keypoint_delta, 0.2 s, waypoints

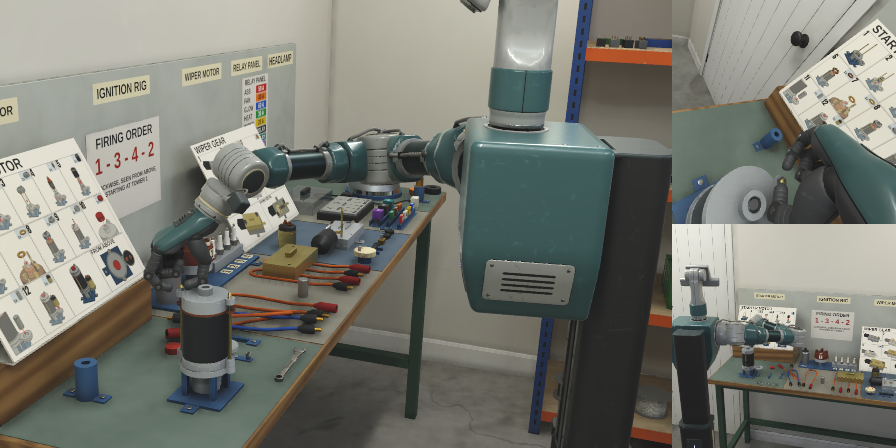R -239 481 1210, 0 100 0, -96 0 -27, 8, tips 18 31 107, 19 63 108, 7 44 73, -10 42 61, -22 40 55. Base. Camera 656, 1 28 96, 100 -4 0

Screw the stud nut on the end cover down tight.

R500499500494500501505500498t500501500i499500500m500500502r500500502l500499501 B500500500
